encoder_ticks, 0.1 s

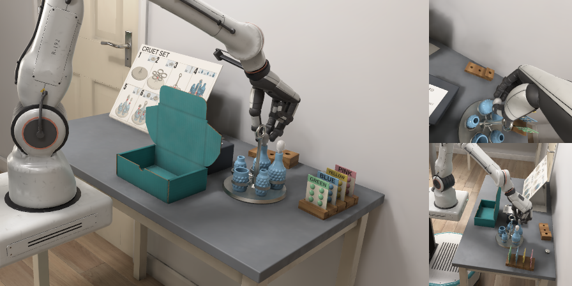R joints 29 8 109 12 37 -44, 598 -235 948, -3 0 -100, 98 -17 -3, 16, tips 21 46 177, 34 83 178, 9 84 178, -15 61 80, -31 59 72. Torso joints 426. Base. Camera -476 -986 1388, 71 62 -35, 68 -73 8
2383,2138,3284,2180,2465,1548,16,21,46,177,34,83,178,9,84,178,-15,61,80,-31,59,72,426,0,0,2048

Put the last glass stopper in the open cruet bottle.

2383,2127,3270,2159,2492,1557,19,21,45,177,34,84,178,9,85,178,-15,61,79,-30,59,73,426,0,0,2048
